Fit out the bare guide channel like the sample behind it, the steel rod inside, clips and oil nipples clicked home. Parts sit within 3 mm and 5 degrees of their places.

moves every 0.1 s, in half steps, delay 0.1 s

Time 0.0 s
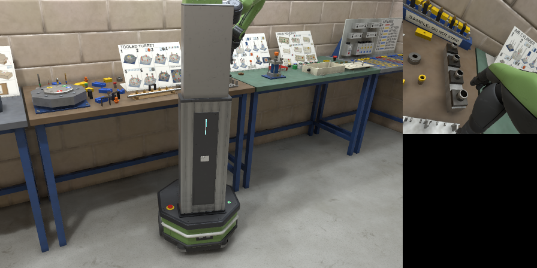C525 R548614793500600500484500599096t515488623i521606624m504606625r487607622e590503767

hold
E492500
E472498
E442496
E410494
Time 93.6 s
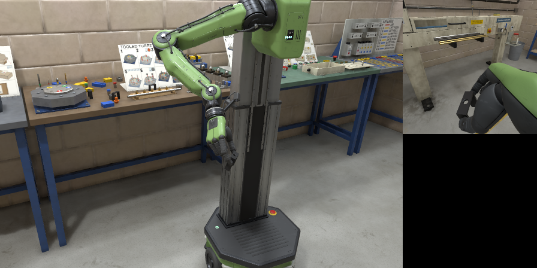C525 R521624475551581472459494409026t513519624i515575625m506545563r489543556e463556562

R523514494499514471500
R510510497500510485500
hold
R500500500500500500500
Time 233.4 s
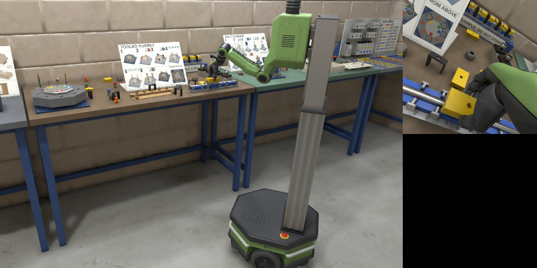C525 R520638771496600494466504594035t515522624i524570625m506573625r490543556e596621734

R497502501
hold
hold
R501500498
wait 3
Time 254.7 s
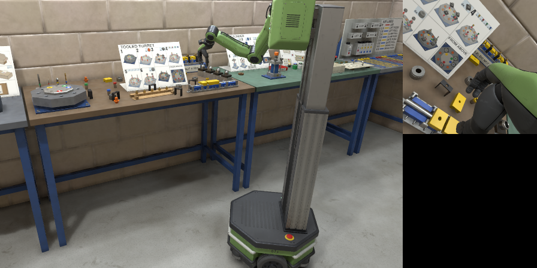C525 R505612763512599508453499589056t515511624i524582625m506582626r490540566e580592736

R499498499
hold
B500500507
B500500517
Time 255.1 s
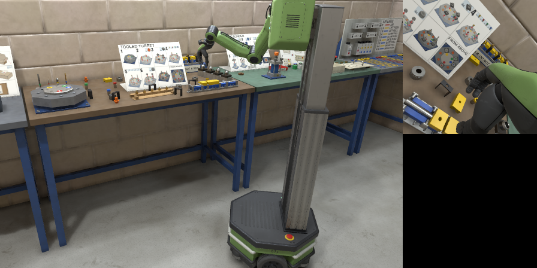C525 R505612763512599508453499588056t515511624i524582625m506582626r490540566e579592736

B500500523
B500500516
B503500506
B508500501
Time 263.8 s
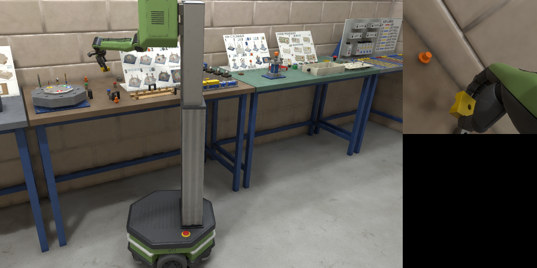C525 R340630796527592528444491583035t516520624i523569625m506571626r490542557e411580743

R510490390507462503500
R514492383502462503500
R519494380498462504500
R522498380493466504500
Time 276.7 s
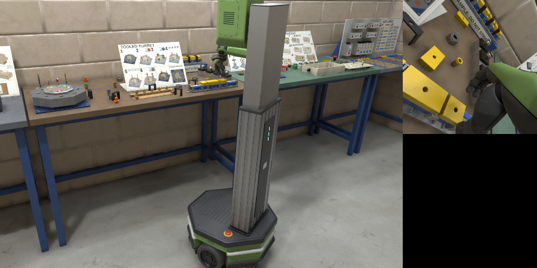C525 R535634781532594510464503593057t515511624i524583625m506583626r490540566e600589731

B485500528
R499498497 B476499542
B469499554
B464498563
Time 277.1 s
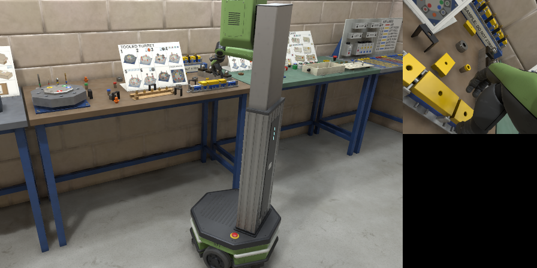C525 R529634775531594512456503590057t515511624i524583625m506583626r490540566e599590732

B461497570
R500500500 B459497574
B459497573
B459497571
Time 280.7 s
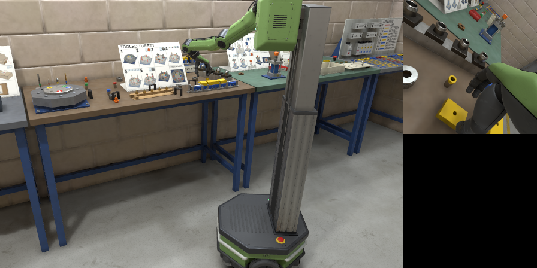C525 R505638790505600492590499544056t515511624i523582625m506582626r490540566e533571735

R504508499503502500500
hold
R500500500500500500500
hold
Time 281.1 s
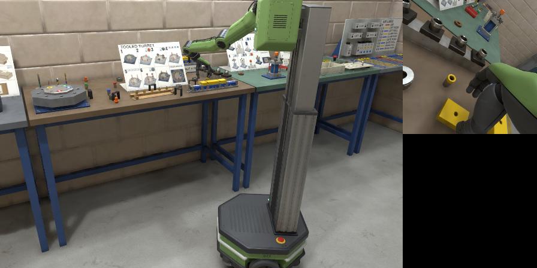C525 R506640790505600493591498541056t515511624i523582625m506582626r490540566e533572734

R499498498
hold
R499502498
R496516498508498504500
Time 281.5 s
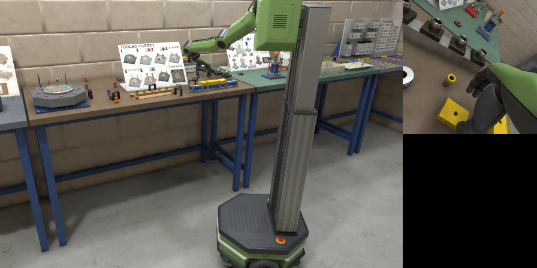C525 R505640790505600493591498541056t515511624i523582625m506582626r490540566e532572734

R493530495515498506500
R498538494516498507500
R500538497518500509500t500503500i500496500m500497500
R500534497515500509500t500507500m500496499r500500499
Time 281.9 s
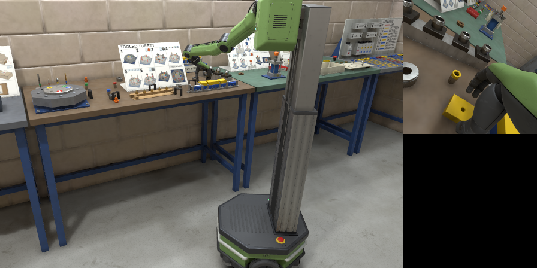C525 R505646790501600503591498542056t515512624i523582625m506582626r490540566e536577732

R500528497511500507500t500503500m500498500r500499500
R502514499507500505500t500508499i500496500m500495499r500500499
R500504500t500499500i501500500m500500501r500500501
Ri500501500m500501500
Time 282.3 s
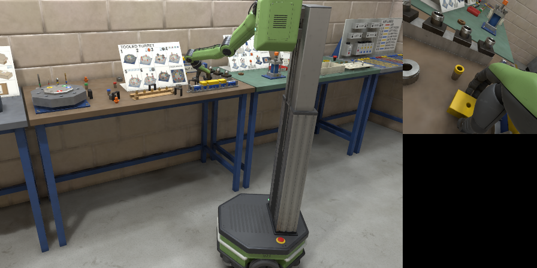C525 R505651790496599510591499542043t515519624i523577625m506577625r490540565e539581731

R499500498t500502500i500496500m500496500
hold
Rt500505500i500495500m500495500
Rt499504500i500495500m500495500
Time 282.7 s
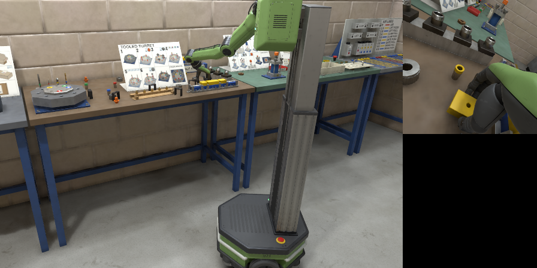C525 R504651790496599510591500542039t516520624i524574625m506574625r490540566e539581731

Rt499499500m500498500
Rt500505499i500498499m500498499r500500499
Rt502517497i499494499m500494498r500500497
Rt503528493i499490498m499489496
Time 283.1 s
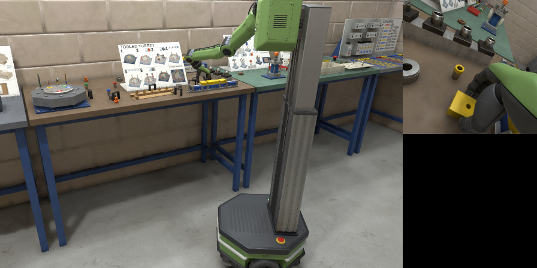C525 R504651790496599510591500542036t515521624i524572625m506572625r490540565e539581731

R500496500t503528492i499488497m499487496r500500497
R500484500500500497500t502528491i499485496m499485495r500500497
R500472500502500496500m500485495r500500497
R500462500502500496500r500500497
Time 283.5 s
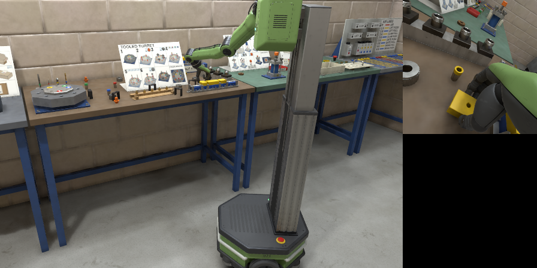C525 R504649790497599510591499542034t515523624i524572625m506572625r490540562e540581731

R500454500502500496500r500501497
R499444498502500496500
R497440497501500494500r500501498
R499446498502502496500
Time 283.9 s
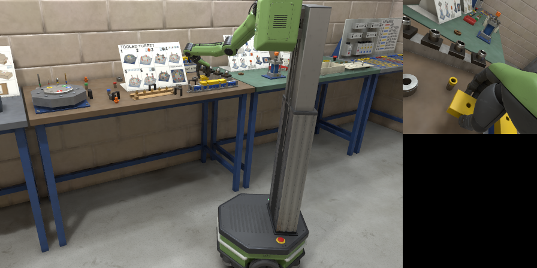C525 R504638790500599512590495542034t515522624i524571625m507572625r490541558e542580733

R499456498502502496500t503528491r500501498
R500474497
R500490500
hold
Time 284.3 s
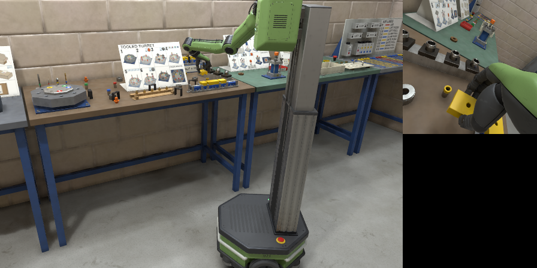C525 R504631789503599513591492541034t515522624i524571625m507572625r490542556e543579735

hold
B499500499
B492500499
B479500499
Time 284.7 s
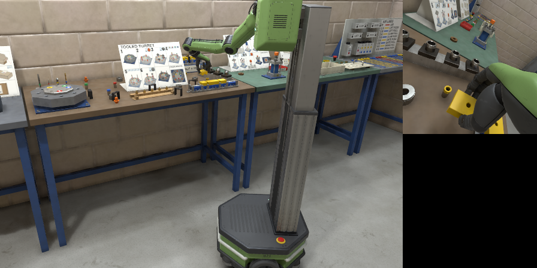C525 R504631789503599513591492542034t516522624i524572625m507572625r490542556e543579735

B464500496
B452501489
B445502488
B442502490
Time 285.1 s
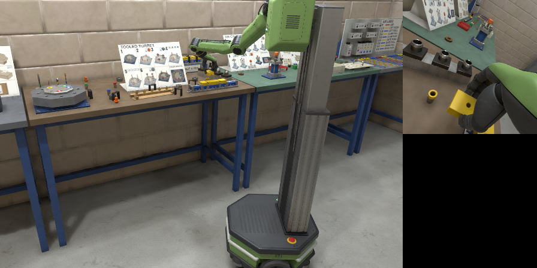C525 R519631788503599513590492543034t516522624i524572625m507572625r490542556e555579734

B444502493
B451502494
B462502495
B474502497
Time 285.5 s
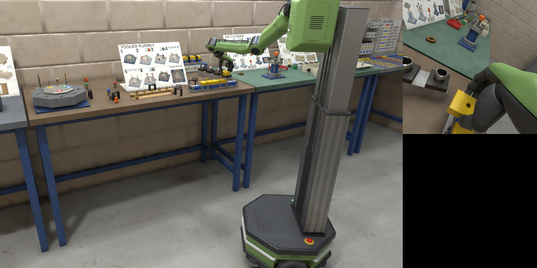C525 R544630788502599513591493542034t516522624i524572625m507572625r490542556e580579734

hold
hold
hold
hold
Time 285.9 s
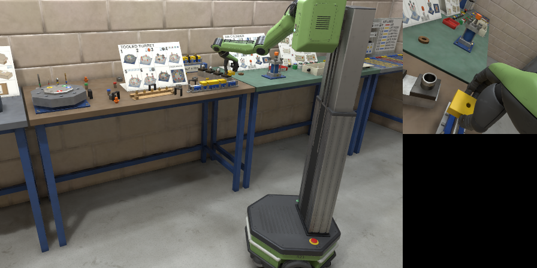C525 R549631788502599513591493541034t516522624i524572625m507572625r490542556e588579734

hold
hold
hold
hold
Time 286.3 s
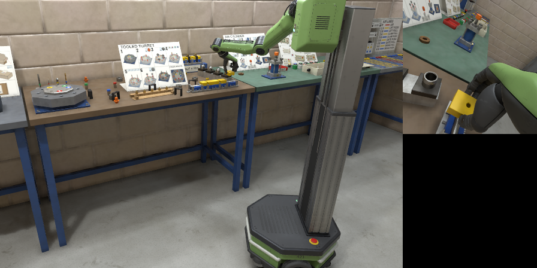C525 R549631788502599513591493541034t516522624i524572625m507572625r490542556e587579734

R482496497497490503500 B500500500
R467492494494476505500
R449490487491464508500
R435492483489454509500
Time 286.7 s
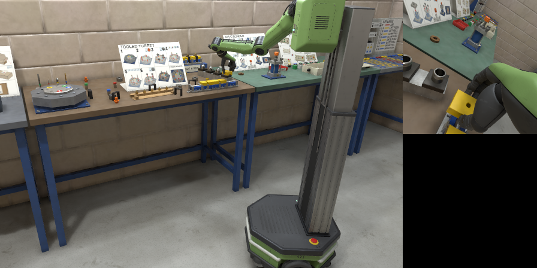C525 R544630787499600510585496552034t516522624i524572625m507572625r490542556e587579733

R426494478489446509500
R425496473491442508500
R426498472495442507500
R429498470496442508500t504528491i498485496r500501500
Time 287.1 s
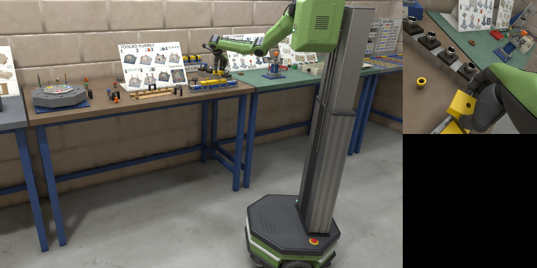C525 R528629782492600500558505581034t516522624i524571625m507572625r490542556e586580731

R431500466499442506500
R431502463501442504500
R432504460502442506500
R432504457505442506500
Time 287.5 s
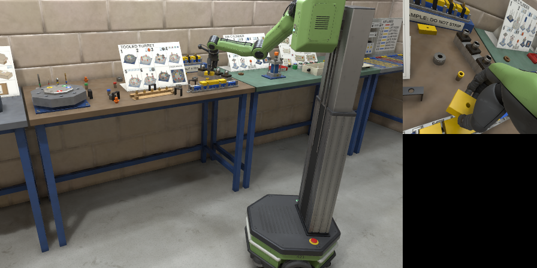C525 R513629774489599495518507598034t517522624i524572625m507571625r490543556e585583728

R434508453507442505500
R437512451507442502500
R441518450508444501500
R447524453508450501500
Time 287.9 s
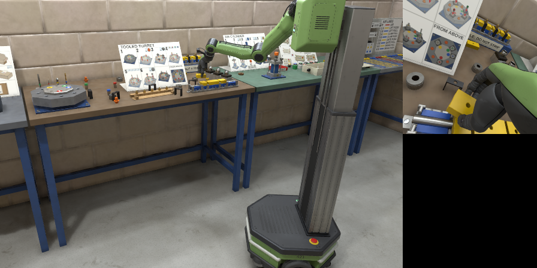C525 R500631765489599495475502597034t517522624i524572625m507571625r490543556e583587723

R464530462504466499500
R483530473500480497500
R494520487
R499508496500498500500t501528491
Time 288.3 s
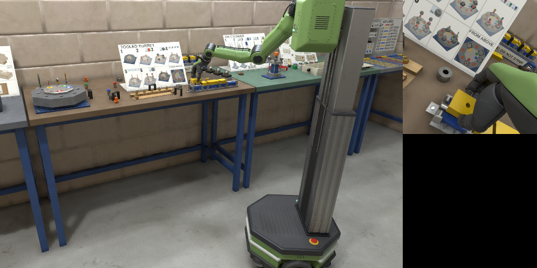C525 R493637757492600496453500588034t517522624i524572625m507571625r490543556e581589718

hold
hold
R500504500498500494500
R499508498497498490500
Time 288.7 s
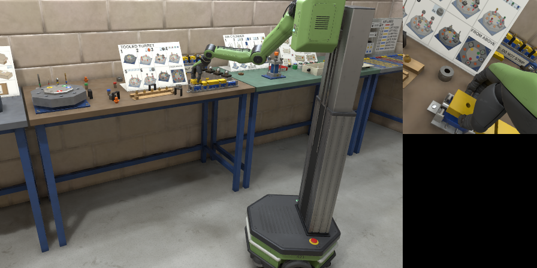C525 R493638757492600495453500588034t516522624i524571625m507571625r490543556e581589717

R499510498
R500508500
R503508500499500498500
R500506500
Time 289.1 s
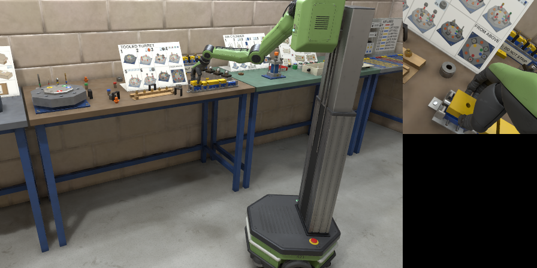C525 R493640757496600494452504588034t516522624i524571625m507571625r490543556e579588717

R500506500
R500506500
hold
hold
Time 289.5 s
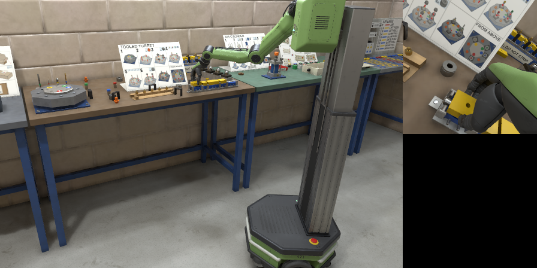C525 R493641757497600494452504588034t516522624i524571625m507571625r490543556e578588716

hold
R501500502498502501500
R503498503498504501500t501528491m499487496
R504500502498504501500
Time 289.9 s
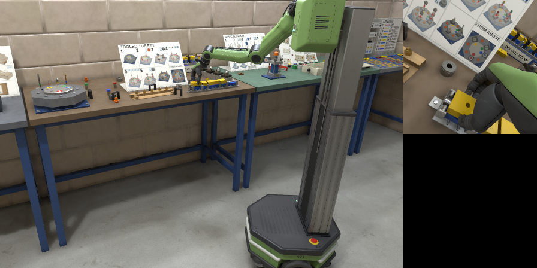C525 R493641757496600493453504588034t516522624i524571625m507571625r490543556e578588717

hold
R501504502
hold
R501506502
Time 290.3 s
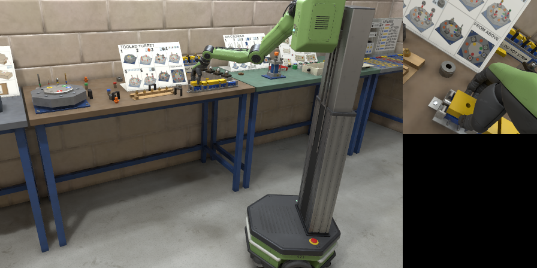C525 R493641757495600493454504589034t516522624i524571625m506571625r490543556e578588717

R501508502
hold
hold
hold
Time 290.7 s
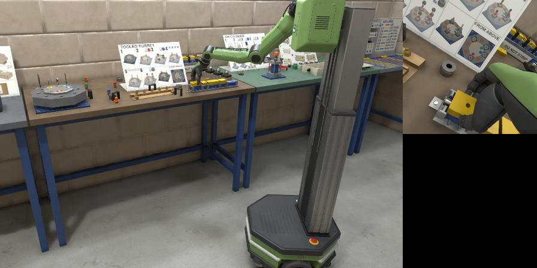C525 R493641757495600493454504589034t516522624i524571625m506571625r490543556e578588716

R504502502
R503498500500502503500
hold
R500502500
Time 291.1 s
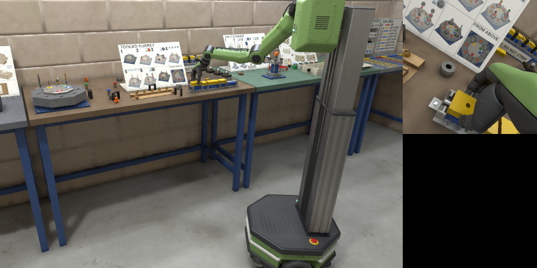C525 R493641757494600493454503589034t516522624i524571625m506571625r490543556e579588717

R500504500
R500506500
R501506502
R501508502
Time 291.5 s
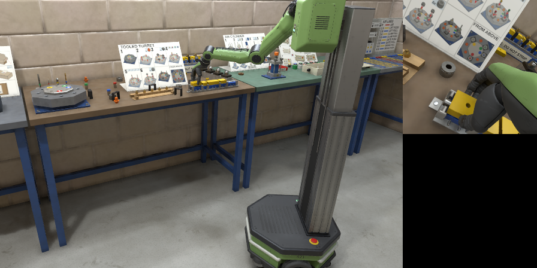C525 R493641757494600493454503589034t515522624i524571625m506571625r490543556e579588717

hold
hold
hold
R503508500500502503500
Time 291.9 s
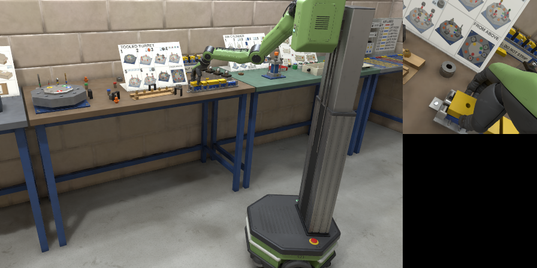C525 R493641757494600493454503589034t515522624i524571625m506571625r490543556e579588716

R504510499501502507500
R503512500501502507500
R504514502t502522494i498489498m500490498
R504514502498502501500t500508499i499496500m500497500
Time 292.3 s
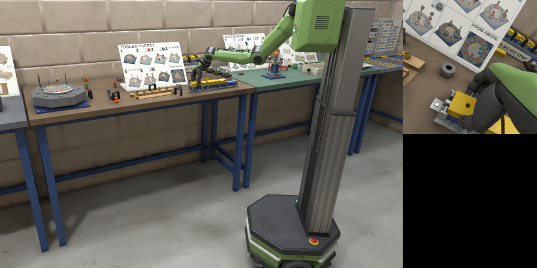C525 R493642757489599494455501589034t515522624i524571625m506571624r490543556e581589717

Rt500499500i500501500m500501500
Rt500498500i500502500m500502500
R503510500500500500500t500497500i500503500m500503500
R499502498t500497500i500504500m500504500
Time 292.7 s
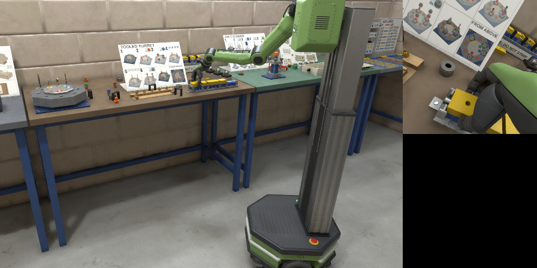C525 R494644757489599493455501589040t516519624i524573625m507574625r490543556e582590717

Ri500502500m500502500
Ri500501500r500498504
R500496500t500496500i500504500m500503500r500499505
R500476500t500494500i500506500m500506500r500499505
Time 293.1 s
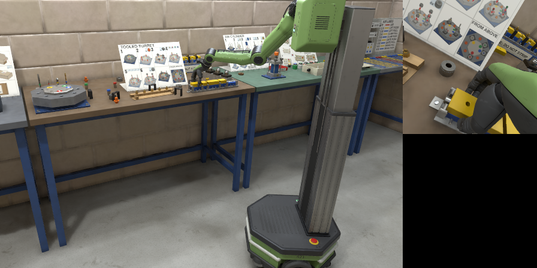C525 R494643757489599493455501589044t516517624i524576625m507576625r490542558e581590717

R496456495503500500500r500499505
R483446473505492506500i500503500r500499505
R469448445506482513500
R459462417504474520500
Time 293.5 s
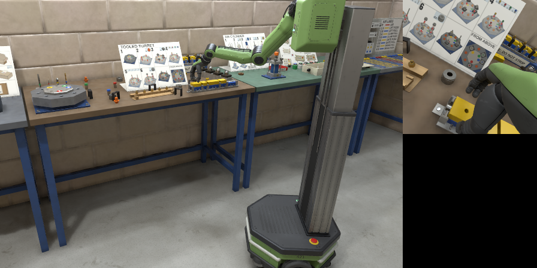C525 R491634754486599495452497587056t515511624i524582625m507582625r490541565e582590717

R455478400500470523500
R455488390499470524500
R459490389498470522500
R464492385496472524500
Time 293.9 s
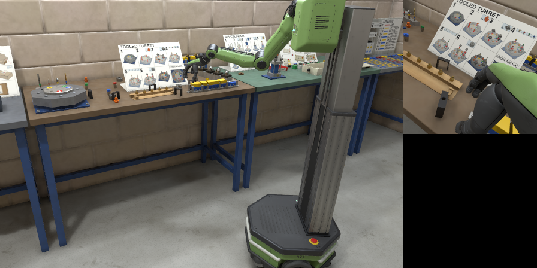C525 R481629732471595491435487575056t515511624i524582625m507582625r490541566e585596710

R465496384495476522500
R468498384492478519500
R470500383492480519500
R474506388491482518500
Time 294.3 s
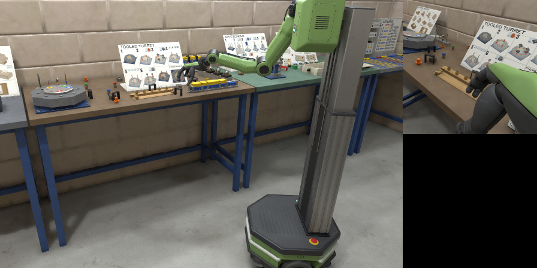C525 R474628708459589481425479563056t515511624i524582625m507582625r490541566e585601698

R478510397490484513500
R484516420491490508500
R491518448494494502500
R497512474
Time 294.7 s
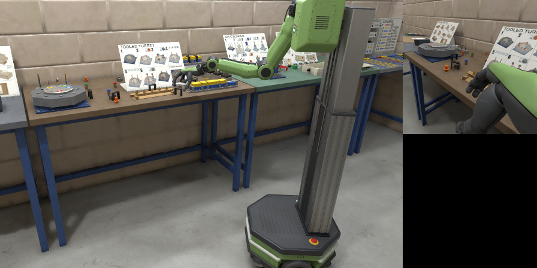C525 R469630688454584472421477557056t515511624i524582625m507582625r490541566e585603686

hold
R502502499500500500500
hold
B500500499
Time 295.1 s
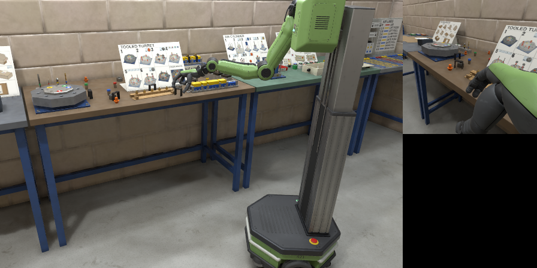C525 R469631686455584471421477556056t515511624i524582625m507582625r490541566e584603684

B500500493
B500500482
R500500500 B500500468
R500500503 B500500456
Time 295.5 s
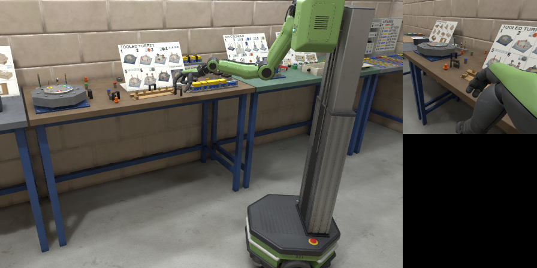C525 R471631692454584472423477559056t515511624i524582625m507582625r490541566e586603685

R501500504 B500500446
B500500437
B500500430
B500500426
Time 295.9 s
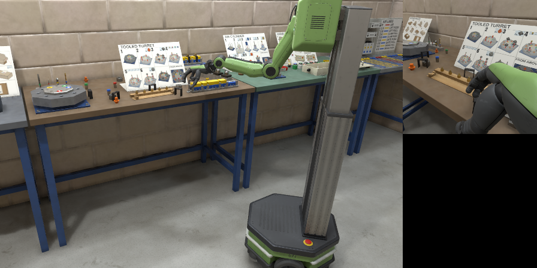C525 R484631719450584481434477571056t515511624i524582625m507582625r490541566e594603692

B500500424
R502498501 B500500424
B500500426
B500500432
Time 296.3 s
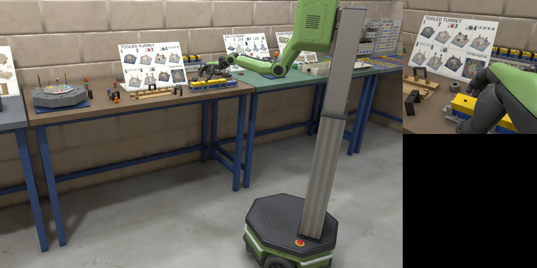C525 R508631751446584493452477585056t515511624i524582625m507582625r490541566e609603699

B500500439
R499500497 B500500448
B500500459
R498500499 B500500471
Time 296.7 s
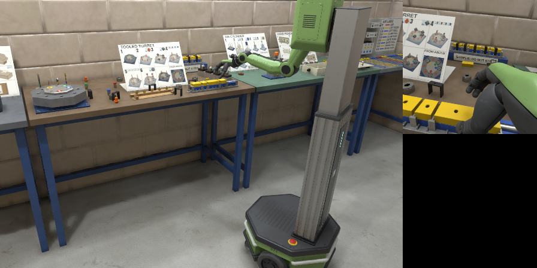C525 R532631773446584503468477592056t515511624i524582625m507582625r490541566e624603703

B500500484
R496500499 B502500494
B508500498
B518500497
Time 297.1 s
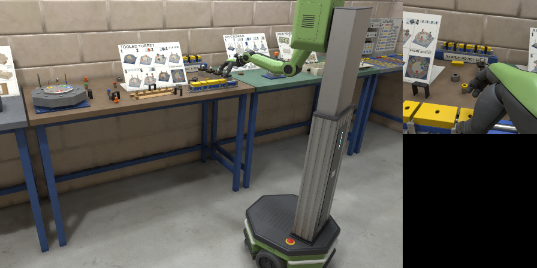C525 R536631776446584504471477593056t515511624i524582625m507582625r490541566e626603704

B529500493
B538500490
B546500487
B553499485
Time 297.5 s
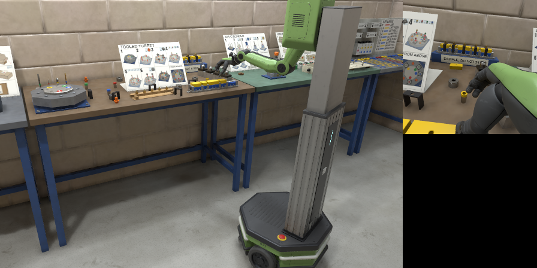C525 R529631786446584505473477593056t515511624i524582625m507582625r490541566e619603711

B559499483
B564499484
B567499484
B569499482
